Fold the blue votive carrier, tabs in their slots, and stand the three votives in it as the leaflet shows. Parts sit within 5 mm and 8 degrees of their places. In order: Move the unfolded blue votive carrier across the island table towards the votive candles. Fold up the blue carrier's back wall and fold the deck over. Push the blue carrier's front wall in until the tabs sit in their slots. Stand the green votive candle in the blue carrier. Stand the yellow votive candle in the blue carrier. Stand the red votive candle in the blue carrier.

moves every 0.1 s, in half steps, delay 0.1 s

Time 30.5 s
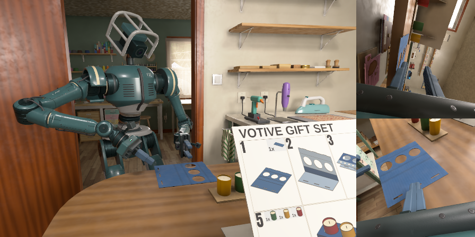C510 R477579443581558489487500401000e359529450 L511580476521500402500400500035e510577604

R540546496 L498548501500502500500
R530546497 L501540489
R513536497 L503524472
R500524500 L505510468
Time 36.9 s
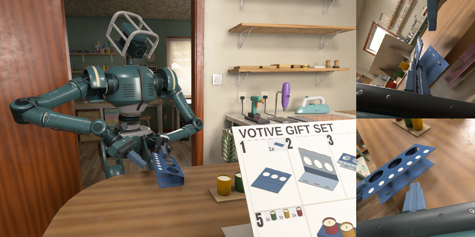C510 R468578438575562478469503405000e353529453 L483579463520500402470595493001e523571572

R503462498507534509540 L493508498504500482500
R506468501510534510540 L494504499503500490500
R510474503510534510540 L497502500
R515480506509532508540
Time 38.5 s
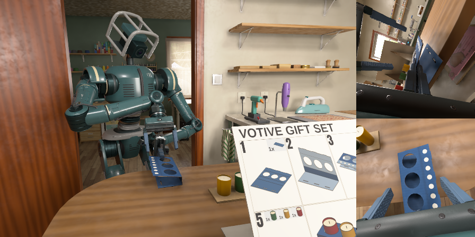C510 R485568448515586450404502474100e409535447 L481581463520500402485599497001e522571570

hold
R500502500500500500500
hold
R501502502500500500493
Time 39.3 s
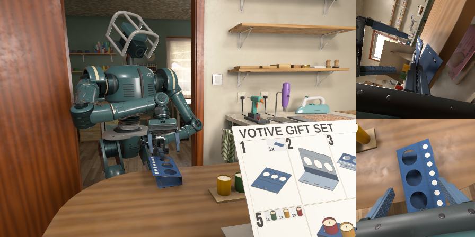C510 R487572449510587451402500479093e412533447 L481581463520500402485599497001e522571570

R502552499e496506501
R500548500
R500546500
R500550500502500499495
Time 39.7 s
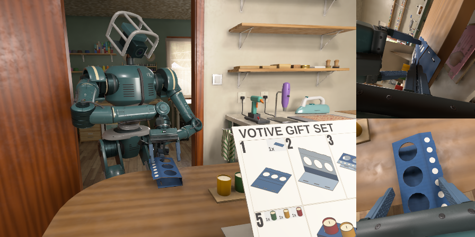C510 R488582449510586451402500479093e412533447 L481582463520501402486599498002e522571570

R503534500
R504512502500498497489
R504502502
R504500502502500499484
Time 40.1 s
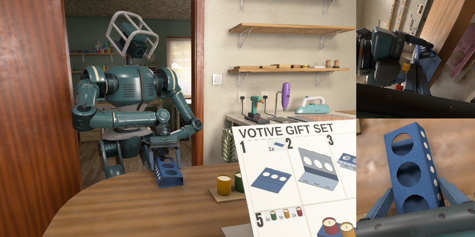C510 R488588449510586451402499479094e412536448 L482581463521501402486599497001e522571570

R504500502 L496502498499502496500
L494506499501502492500
L494512499503502485500
R504496502 L496516498507502479500
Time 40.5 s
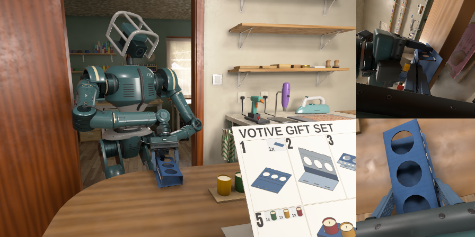C510 R488589449510587451402499479078e412536448 L481581463521499402489599497001e522571570

L497516500507502479500e509490485
L497514500505502484500e516484478
L497512500e512488483
R503496500500500497486
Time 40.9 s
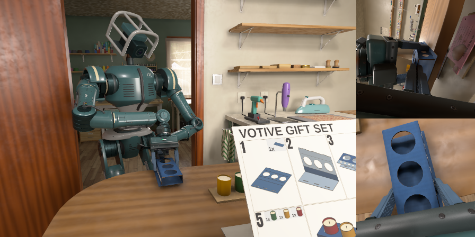C510 R488589449510587451402500479078e412536448 L481583463521499402501600499001e524570567

hold
R503498500500498500500
hold
hold
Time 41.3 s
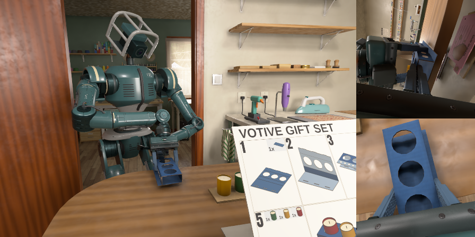C510 R488589449511587451402501479072e412536448 L481583463521498402503600498002e524569566

hold
R501496502500500500521
hold
R500500500
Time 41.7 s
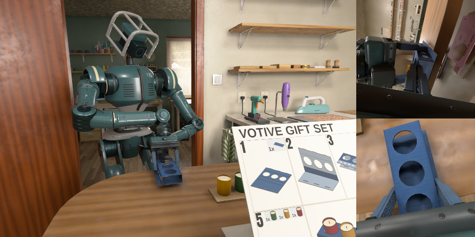C510 R488588449511586451402501479082e412536448 L481583463521498402503600498002e524569566

hold
R499496498 L500506500
R500480500 L501494502504500502500
R500460500 L501486502502500506500e512490496
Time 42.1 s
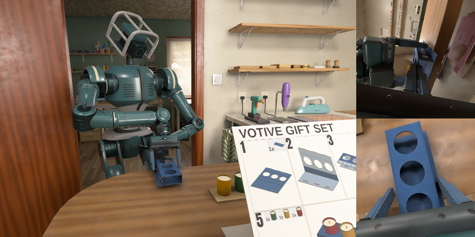C510 R488587449511586451402500479092e412536448 L481583462520499402503600499002e524569566

R500442500 L501486502
R500436500
R499446498
R499462498e503468490
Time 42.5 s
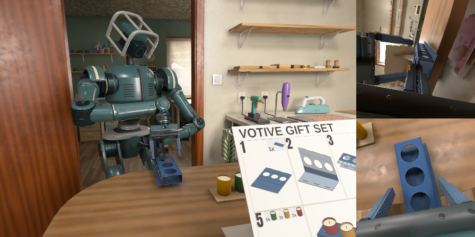C510 R488575449511587451402500478092e413531447 L481581463521500402500600500001e526568565

R500484500
R500496500
hold
hold
R505488486499496498518 L504500482
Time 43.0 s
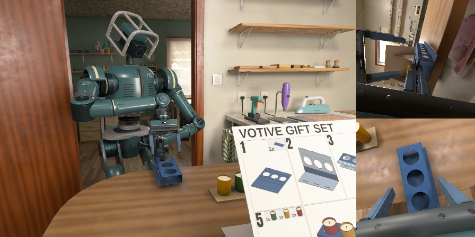C510 R488572449511587451402500479092e413527445 L481581463520500402500600500001e526568565

R511472469496492498500 L509500463
R519456450495488496500 L511500446
R524444436494484495500 L514502441
R525436428491482495500 L510508457
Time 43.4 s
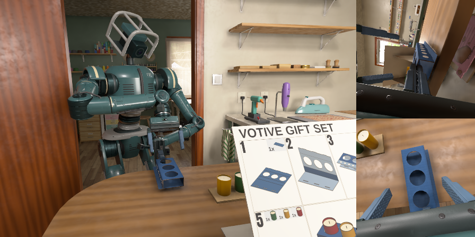C510 R491566443515585450404501473110e412523444 L482581456520500402500600500001e525567561

R525432425491480495500 L504516479500500500514
R527432423491480495500 L502512493500500500512
R527430423489480493500 L498504501
R527432423489480493500 L496500518
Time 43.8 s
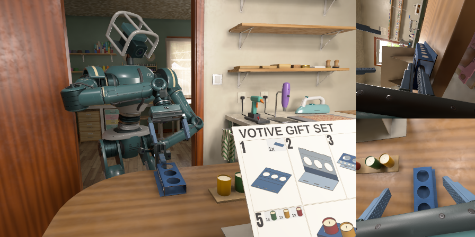C510 R495554429524582448408502461110e408516442 L484583449521499402500600499010e523567557

R525430422489480493500 L493500536
R527430423491480495500 L492500545
R526432426491480495500 L493500543501500502540
R528432425489482493500 L503498533504504505540
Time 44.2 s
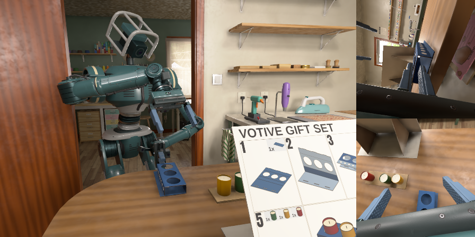C510 R501538411536576446415503447110e408509441 L483583454520500402500600500013e524567561

R528432425489482493500 L517496525507508509540
R526432426491480495500 L534492527511512517540e556466530
R526432426491480495500 L541490534514514522532e578442528
R526436429491482495500 L546488540516516523500e585422528
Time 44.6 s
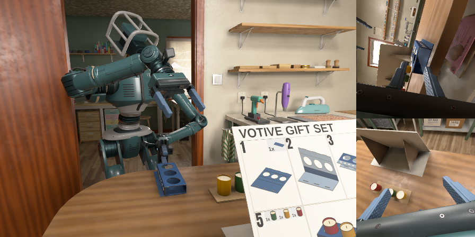C510 R508522393548570448425502434110e412503442 L486582463515506401493600505041e532564568

R525440435491482495500 L549488543517518525500e579418540
R521452448492486496500 L549488543520518525500
R516468465495490496500 L547488544520518525500
R508484481 L548486546518520526500
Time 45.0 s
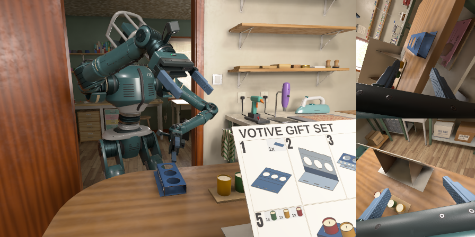C510 R513510380557566450433501425110e423496447 L495580471501519402479596518064e548548576

L548486546517520525500
L547486544517518525500
L547484544518518526500
L547484544518518526500
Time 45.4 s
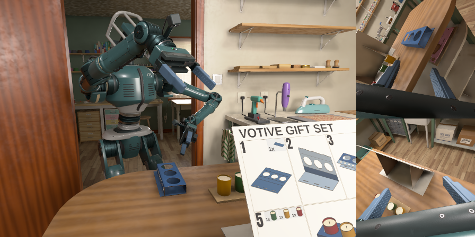C510 R514506376559564451436500423110e426494449 L506577482480532407463585538064e556533592

L548486546517518525500
L547484544518518526500
L549482543518516526500
R500500500 L551480539520516525500
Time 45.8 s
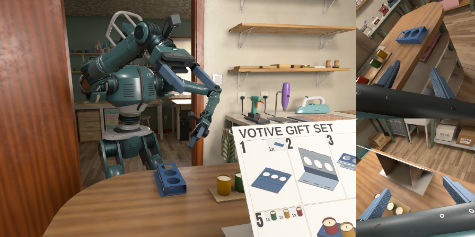C510 R514506376559564451436500423110e426494449 L517574492461539416454570554064e557521604

L553482535521514527500
L553480529522512528500
L555480525524508527500
L558478516524504524500
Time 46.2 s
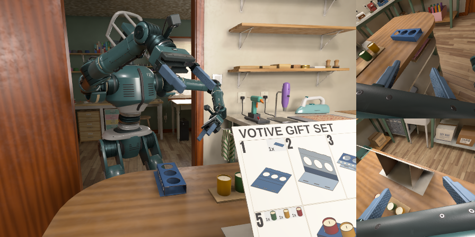C510 R514506376559564451436500423110e426494449 L527570499447541426448553567064e557514608

L558478503524500524500
L556478484526494523500e512484460
L554478468526488518500
L550480453525480513500
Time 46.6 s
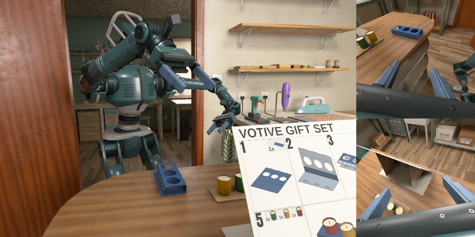C510 R514506376559564451436500423110e426494449 L540565501438543435441529575064e559511603

L543484441523476507500
L536486432521472501500
L529490424522470498500
L527492423520468497500
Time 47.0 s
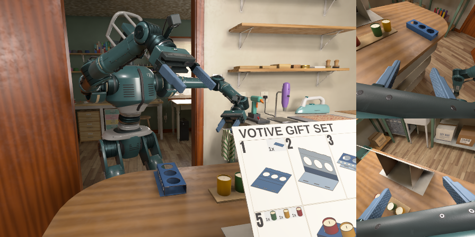C510 R514506376559564451436500423110e426494449 L551561488446552434427509567064e561507593

L525490425519468495500e498456433
L524490423518470494500
L524490423519470492500
L525494428519470495500
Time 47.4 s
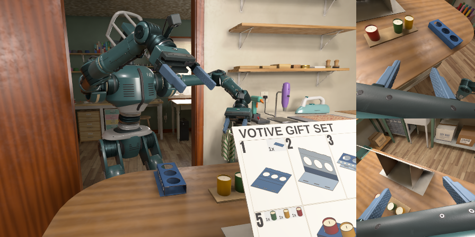C510 R514506376559564451436500423110e426494449 L557559472463564433413502550064e560499578

L524492433518472496500
L518492448515478496500
L512492463509484495500
L505498481503490498500
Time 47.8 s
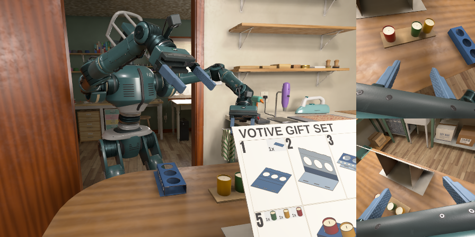C510 R514506376559564451436500423110e426494449 L562558457478574436405500532064e556491561

hold
L500500500500500500500
hold
L500500500
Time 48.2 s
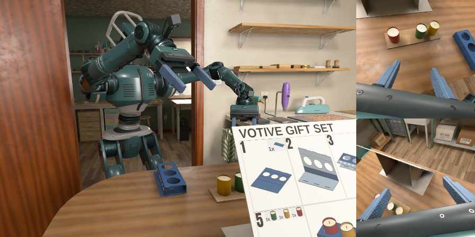C510 R514506376559564451436500423110e426494449 L563557455482575436404500528064e554490558

hold
hold
hold
R498502501
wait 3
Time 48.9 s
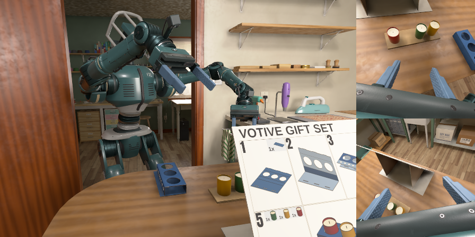C510 R514507377559564451436500423110e426494448 L563557455482575436404500528064e554490558

B501500499
B508501489
B519504471
R502504496500500500500 B530506455
B536506449
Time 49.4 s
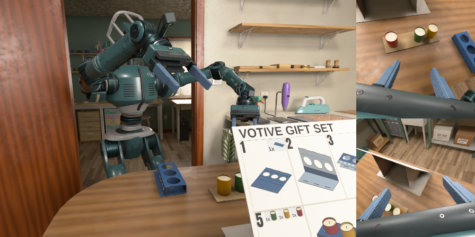C510 R509506372557564448433500426110e424494446 L561557448479575437405501532064e557490551

B534506453
B524504466
B510502485
hold
